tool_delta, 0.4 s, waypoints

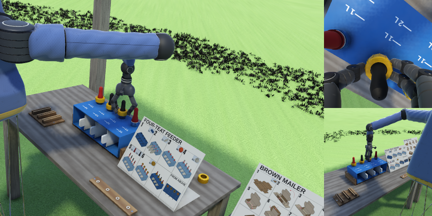R -97 901 1799, 0 100 0, -97 0 26, 48, tips 0 -36 176, 15 35 178, -15 34 178. Base. Camera 1093, 6 43 90, 99 -14 0

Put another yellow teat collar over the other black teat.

R502499503500500591485t500515497i500488498m500489498 B500500500
